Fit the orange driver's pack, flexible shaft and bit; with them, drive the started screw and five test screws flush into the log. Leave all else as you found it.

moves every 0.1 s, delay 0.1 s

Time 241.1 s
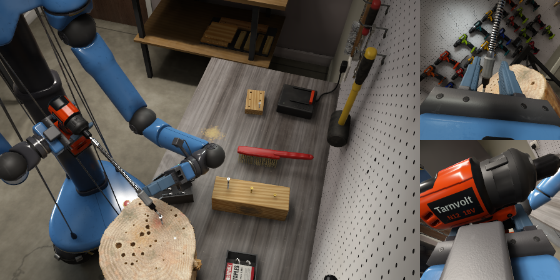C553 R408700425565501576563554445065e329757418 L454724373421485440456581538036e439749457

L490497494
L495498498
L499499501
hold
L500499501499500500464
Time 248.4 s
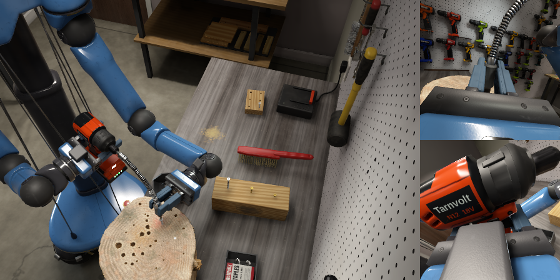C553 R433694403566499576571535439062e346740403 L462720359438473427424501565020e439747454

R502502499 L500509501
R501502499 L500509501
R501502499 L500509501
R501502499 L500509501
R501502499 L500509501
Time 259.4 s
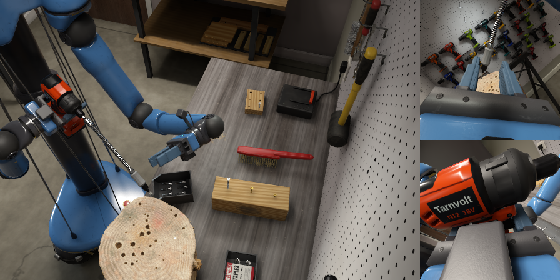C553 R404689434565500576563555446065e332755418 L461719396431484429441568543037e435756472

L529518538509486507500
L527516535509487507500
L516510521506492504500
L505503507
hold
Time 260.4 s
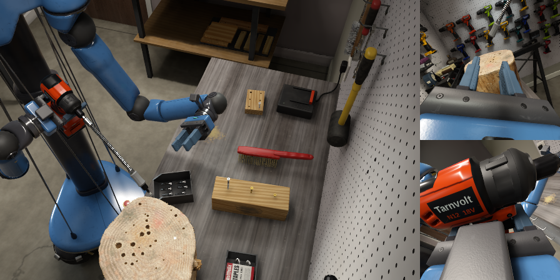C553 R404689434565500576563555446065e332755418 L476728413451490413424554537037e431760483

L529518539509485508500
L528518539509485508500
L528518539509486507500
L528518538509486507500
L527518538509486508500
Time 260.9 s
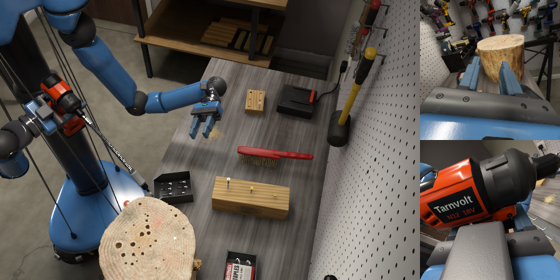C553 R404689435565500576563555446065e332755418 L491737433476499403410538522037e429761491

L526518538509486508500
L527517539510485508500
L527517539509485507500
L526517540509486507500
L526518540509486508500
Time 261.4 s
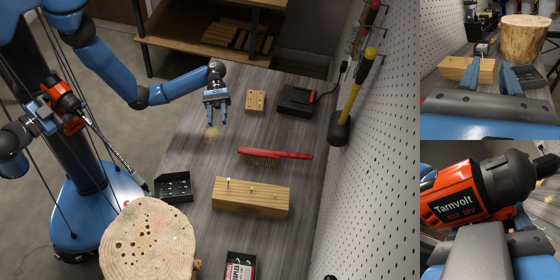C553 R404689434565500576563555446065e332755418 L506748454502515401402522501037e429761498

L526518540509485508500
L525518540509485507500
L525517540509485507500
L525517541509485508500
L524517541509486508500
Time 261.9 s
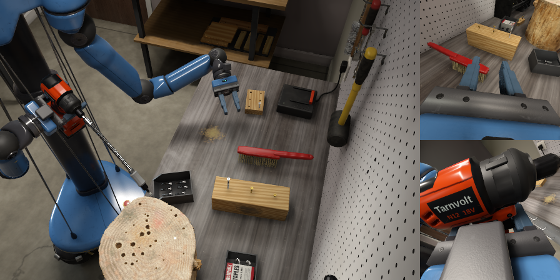C553 R404689434565500576563555446065e332755418 L521758475525533409403509477037e433758504

L524518541509486507500
L524517542509485507500
L523517542509485508500
L523517542509485507500
L523517542509485507483
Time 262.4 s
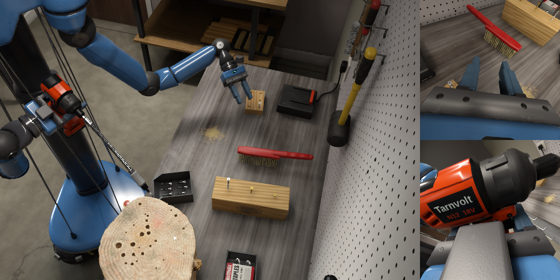C553 R404689434565500576563555446065e332755418 L535768498541552425412501452037e439754511

L521519540509486507500
L519521535509487506500
L514523519506491504500
L509524503
L504516497
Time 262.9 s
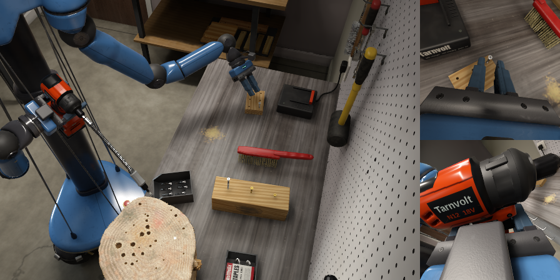C553 R404689435565500576563555446065e332755418 L546779516550567445426500433020e445749515

hold
hold
hold
hold
hold
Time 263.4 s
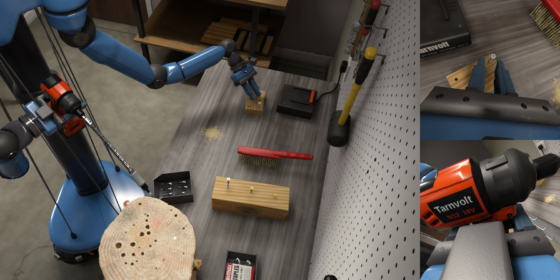C553 R404689434565500576563555446065e332755418 L547783516550567445426501433020e445749514

L500502499
L502505497
L503508496
L503509495
L504510495
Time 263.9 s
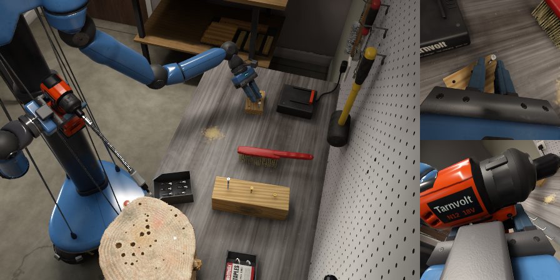C553 R404689434565500576563555446065e332755418 L548786514550567445426500433020e446749514

L504510496
L503508497499500500500
L502506497
hold
hold
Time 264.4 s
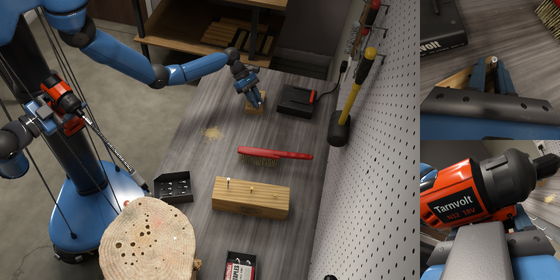C553 R404689434565500576563555446065e332755418 L550791512550567445426500433020e447748513

L499499500500500500479
hold
hold
hold
hold
hold
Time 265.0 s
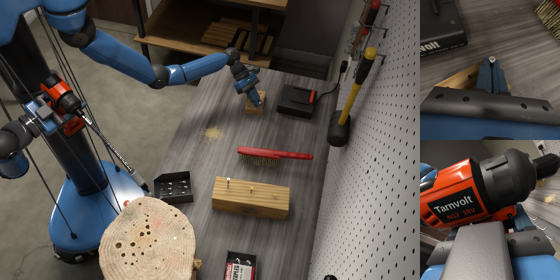C553 R404689434565500576563555446065e332755418 L550791512550567445426500433004e447748513

L499498501
L500495501
L500491501
L500486500
L499484500
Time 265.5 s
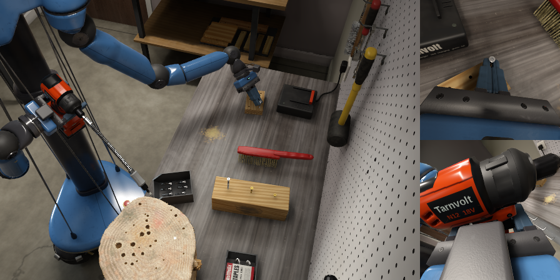C553 R404689434565500576563555446065e332755418 L550789512550567445426500433004e447748513

L499485500
L500489501
L500493501
hold
L499499500
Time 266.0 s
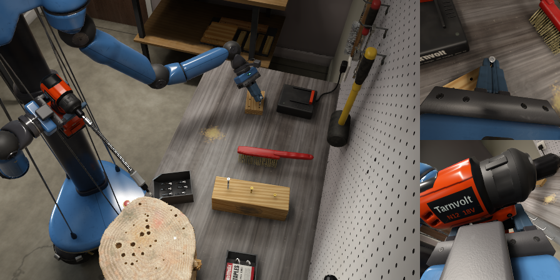C553 R404689434565500576563555446065e332755418 L550783512550567445426500433004e447748513

hold
L499498500
L499488501
L499478499500501500500
L495473488500504500500
L490475474499507500500
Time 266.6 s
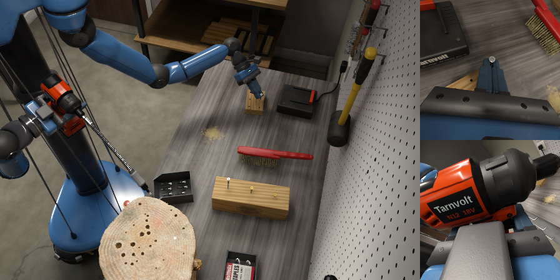C553 R404689434565500576563555446065e332755418 L550777511549567444425500434004e448748513

L486480462499510501500
L483484453499512501500
L480486450499513501500
L479486450498513501500
L479486451498514501500
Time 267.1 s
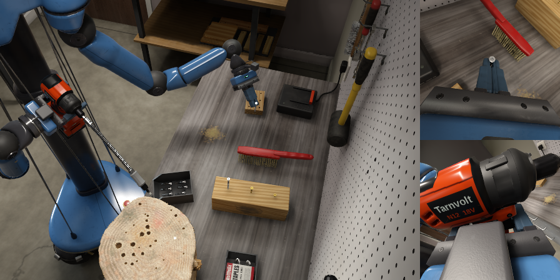C553 R404689434565500576563555446065e332755418 L541767487536567435413498450004e446751506

L479486452498514500500
L479485453499513500500
L478485453499512501500
L477485453499512500500
L476485453499512500500
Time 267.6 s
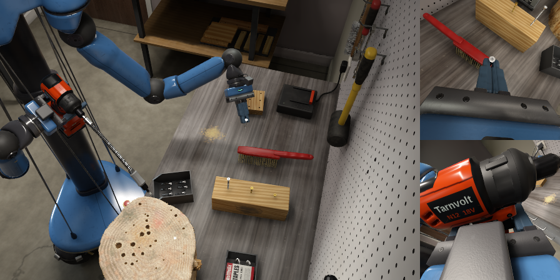C553 R404689434565500576563555446065e332755418 L530760461519566427404496472004e446752497

L475484454499512500500
L475484455499512500500
L474484456499512500500
L474483456499511500500
L473483456499511500500
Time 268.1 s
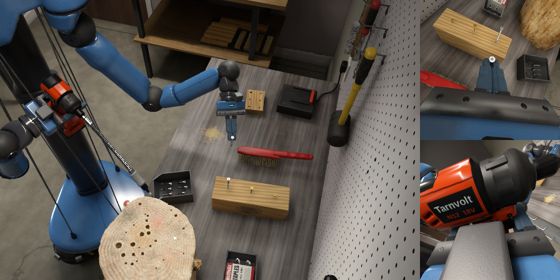C553 R404689434565500576563555446065e332755418 L516751435502565424400497495004e445753488

L472483457499511500500
L471484457499511500500
L471484457499511499500
L470486458499511499500
L469488459499510500500
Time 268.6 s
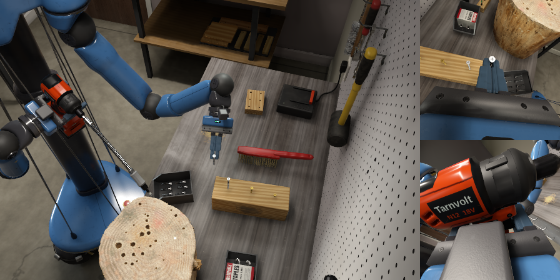C553 R404689434565500576563555446065e332755418 L500743411487564425401498516004e446751477

L468488459499510500500
L468487459499510499500
L467487459500510499500
L467488460500509499500
R500500499 L466490461499509499500
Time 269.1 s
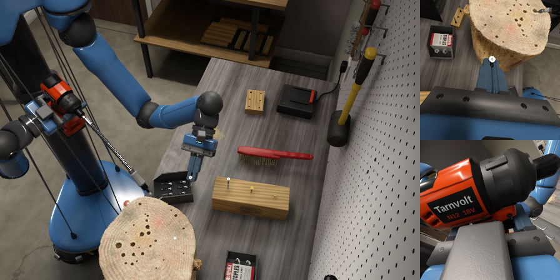C553 R404689434565500576563555446065e332755418 L483737388473564428406499534004e444748464

R502502498 L466492461499509500500
R504504497 L467496462500508500500
R505505496 L469500466500507499500
R505503496 L480506480500505499500
R504503497 L492510493
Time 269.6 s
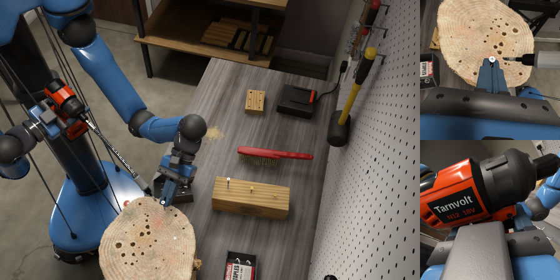C553 R406692432565500576563555446065e332756419 L465735368463565433412500548004e440745452

R504503498 L498510501
R503503499 L500508502
R501500500 L500504502
hold
hold
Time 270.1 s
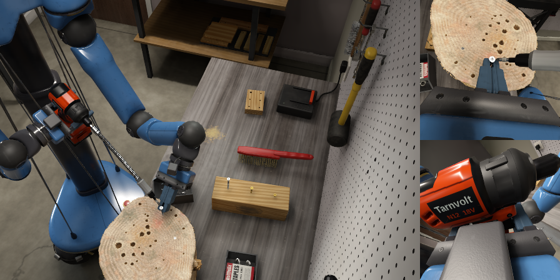C553 R408694431565500576563555446065e331756419 L465740367463564433413500548004e438747452

hold
R499497501498500500500
hold
R500498500 L500500501
R501500499
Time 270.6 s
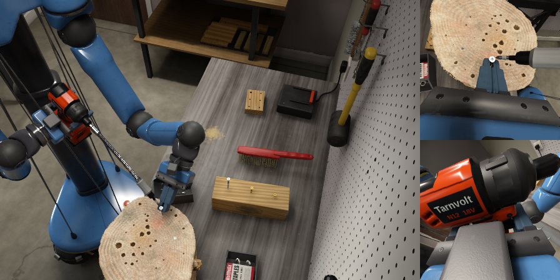C553 R408694431565501576563555445065e332756419 L464740367463565433413500549004e438747452

R501502498 L499501501
R501502499
R500502500 L499500501
R499502501
R498503502
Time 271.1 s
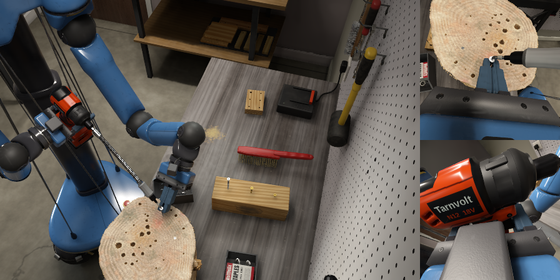C553 R409696430565501576563555445065e331756419 L465741367463565433413500549004e438747452

R496503503
R496503504
R496502504
R497500503
hold
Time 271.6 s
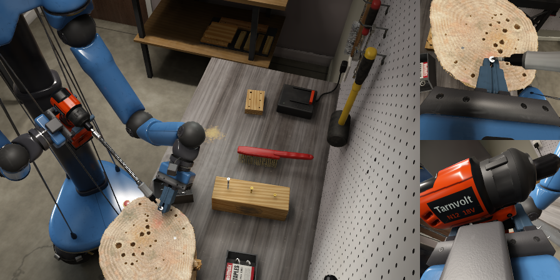C553 R408699431565501576563555445065e329758421 L465741367463564433413500548004e438747452

hold
L499500500500500500532
hold
hold
hold
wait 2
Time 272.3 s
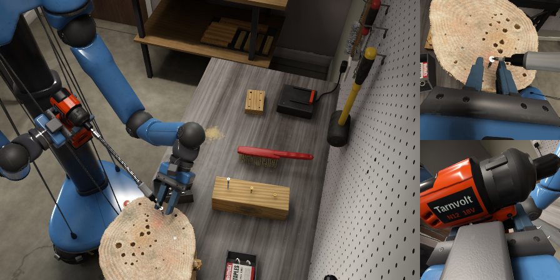C553 R408699431565501576563555445065e329758421 L465741367463564433413500548033e438747452

R499498501 L500498502
L502494506
L503490509499501500500
L502489510494503499500
L500489509488506498500
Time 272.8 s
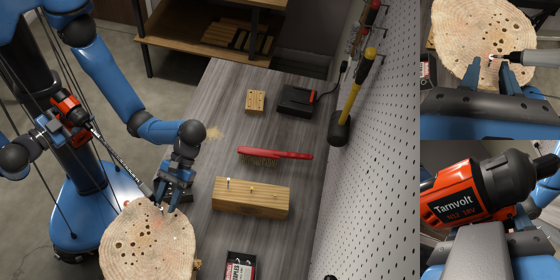C553 R408699431565501576563555445065e328758421 L465739369462564433413500549036e439747453

L497491507485507498500
L496492505484508497500
L495492504483508497500
L495493504484508497500
L494493505484508497500
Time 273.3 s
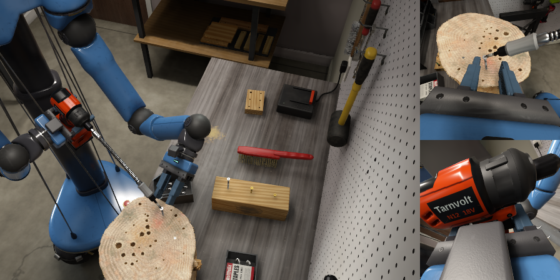C553 R408699431565501576563555445065e328758421 L464734372455546423420518557036e438750459

L494493505484508498500
L495493505484508498500
L495493505484509497500
L494493506483509497500
L495493506483508497500
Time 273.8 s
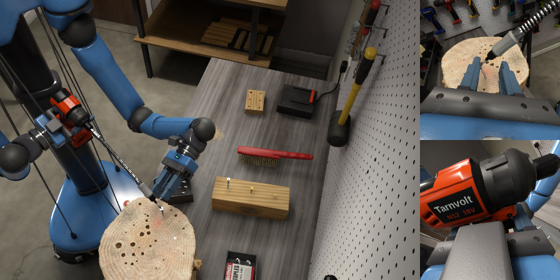C553 R408699431565501576563555445065e328758421 L462731374445525420431540560036e436753463

L495493506484508497500
L494492506484508498500
L494493506484508498500
L494493507484508497500
L495493507484508497500
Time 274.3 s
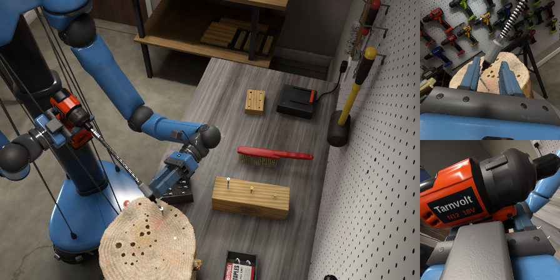C553 R408699431565501576563555445065e328758421 L459728377433503425442561554036e436753464

L495493507484509497500
L493493506484509497500
L491493504485508497500
L486494497491505498500
L482495491496502499500
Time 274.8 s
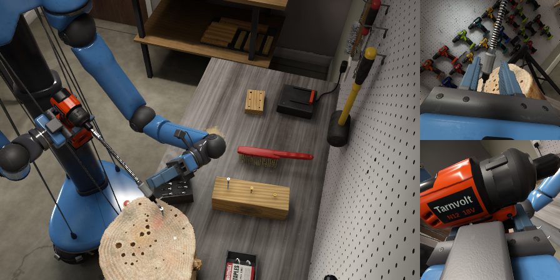C553 R408699431565501576563555445065e328758421 L456724380422486439454579541036e438751462

L482496489
L486497491
L493498496
hold
L500499501
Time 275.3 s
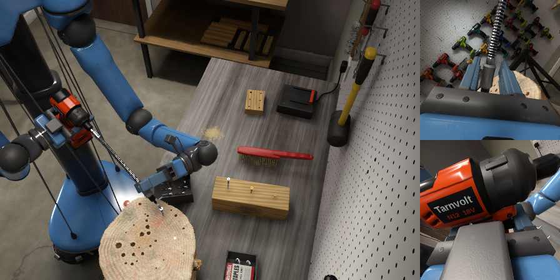C553 R407699431565501576563555445065e328758421 L449723376421485441455581539036e435752460

L499499501500500500464
hold
L499499501
hold
hold
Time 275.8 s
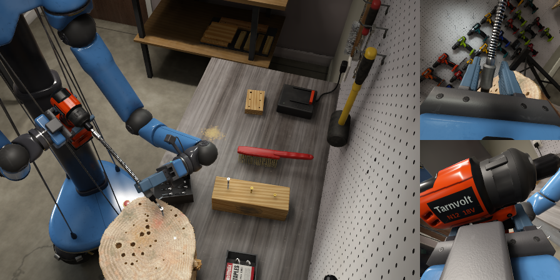C553 R408699431565501576563555445065e328758421 L449723376421485440455581539036e435752460

hold
hold
hold
hold
hold
R503496497499500499500 L501497499503500504500
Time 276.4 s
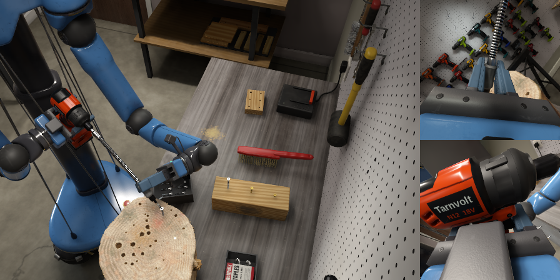C553 R408699431565501576563555445065e328758421 L449723376421485440455581539021e435752460

R508494494498500498500 L503495498506500508500
R513493490497500498500 L505493497509500511500
R517493487497500498500 L506492496511500513500
R519494484498500499500 L506492495512501514500
R519494484499500499500 L506493494512501515500
